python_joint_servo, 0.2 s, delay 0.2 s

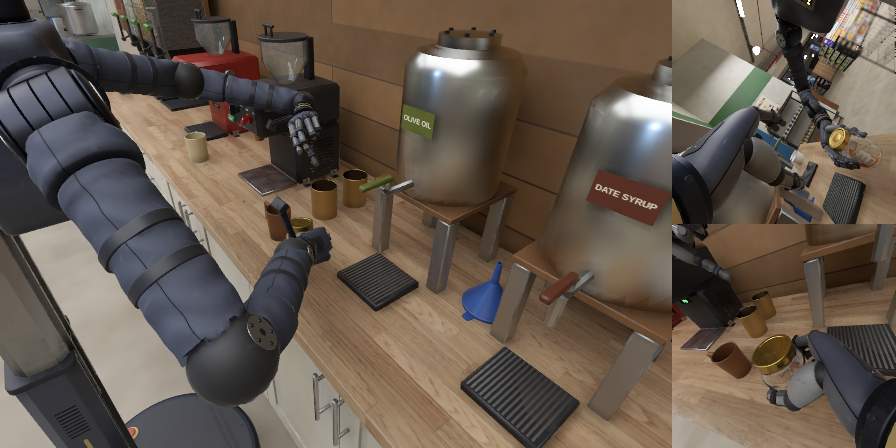R joints 16 57 -57 112 25 -14 88, 437 -113 1011, 1 80 -60, 100 -3 -3, 58, tips 17 12 124, 21 84 125, 4 86 125, -13 87 122, -28 82 109. L joints 73 19 -88 51 -15 85 53, 535 -17 1176, -14 -77 -63, 61 43 -66, 85, tips 15 3 125, 24 -97 125, 6 -97 125, -10 -40 66, -22 -39 60. Torso joints 905. Camera 67 -764 1557, 49 67 -55, 81 -59 0
right.servo_j([0.279, 0.989, -0.993, 1.958, 0.441, -0.243, 1.537])
right.gripper.move(0.058)
right.move_thumb(0.017, 0.012, 0.124)
right.move_index(0.021, 0.084, 0.125)
right.move_middle(0.004, 0.086, 0.125)
right.move_ring(-0.013, 0.087, 0.122)
right.move_little(-0.028, 0.082, 0.109)
left.servo_j([1.267, 0.339, -1.538, 0.886, -0.267, 1.488, 0.917])
left.gripper.move(0.085)
left.move_thumb(0.015, 0.003, 0.125)
left.move_index(0.024, -0.097, 0.125)
left.move_middle(0.006, -0.097, 0.125)
left.move_ring(-0.010, -0.040, 0.066)
left.move_little(-0.022, -0.039, 0.060)
torso.move(0.905)

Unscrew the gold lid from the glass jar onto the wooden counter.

right.servo_j([0.788, 0.824, -1.174, 1.949, 0.736, -0.945, 1.328])
right.gripper.move(0.043)
right.move_thumb(0.017, 0.055, 0.112)
right.move_index(0.020, 0.059, 0.121)
right.move_middle(0.005, 0.073, 0.123)
right.move_ring(-0.012, 0.081, 0.122)
right.move_little(-0.027, 0.081, 0.109)
left.servo_j([1.283, 0.243, -1.577, 0.712, -0.397, 1.661, 0.704])
left.gripper.move(0.086)
left.move_thumb(0.015, 0.004, 0.125)
left.move_index(0.024, -0.097, 0.126)
left.move_middle(0.007, -0.097, 0.125)
left.move_ring(-0.010, -0.040, 0.065)
left.move_little(-0.021, -0.039, 0.059)
